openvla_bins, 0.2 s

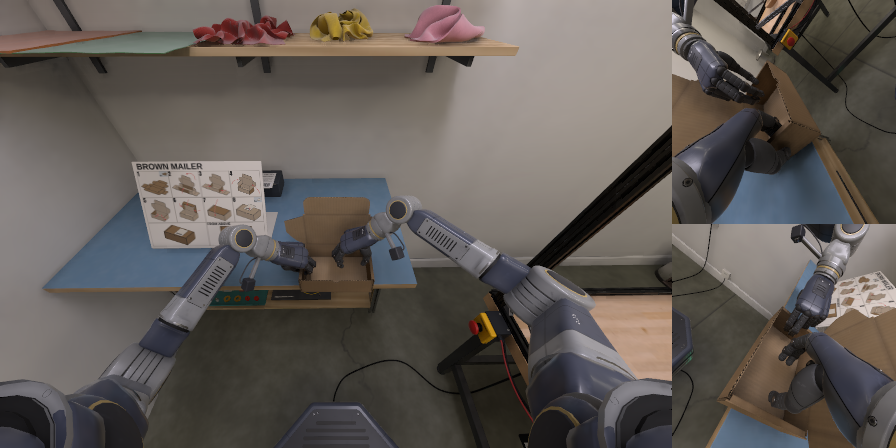R 49 116 675, 0 68 74, -100 0 1, 50, tips 15 14 124, 24 79 125, 6 80 126, -10 41 66, -22 39 60. L -112 146 704, 4 50 87, -100 5 2, 3, tips 15 -47 121, 23 -65 123, 7 -65 124, -10 -43 56, -22 -42 51. Base. Head 0 45. Camera 1438, 0 -71 -71

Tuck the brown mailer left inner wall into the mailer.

159 121 118 150 128 128 134 128 128 128 128 128 128 128 128 128 128 128 128 128 128 128 128 125 125 128 128 128 0 128 128 128 128 128 128 128 128 128 128 128 128 128 128 128 128 128 128 128 128
